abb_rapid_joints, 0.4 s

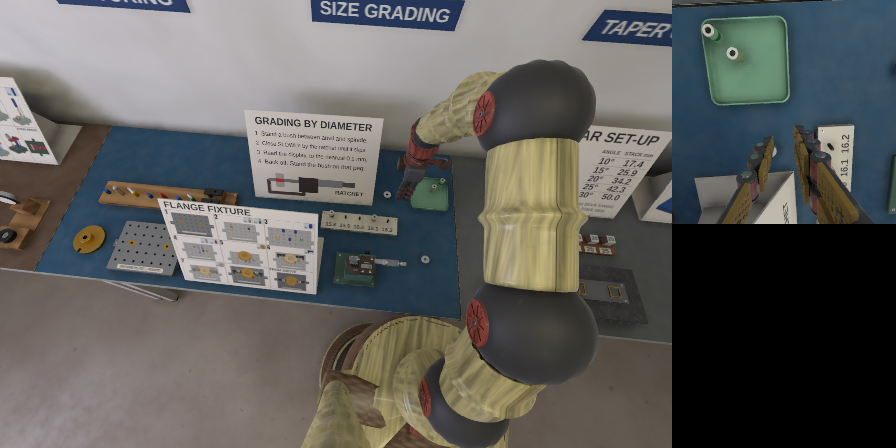R joints -13 24 34 89 2 34 -88, 582 132 92, -1 1 -100, -99 -16 1, 26. Torso joints 272. Camera 36 210 941, 40 11 -91, 27 -96 0
MoveAbsJ [-12.8,23.5,34.2,88.6,1.8,34.0,-87.8], vmax, fine, tool0;
g_MoveTo 26.1;
Set_torso [272.4];

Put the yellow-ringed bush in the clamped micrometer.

MoveAbsJ [-4.4,29.5,31.4,81.2,0.7,38.0,-95.3], vmax, fine, tool0;
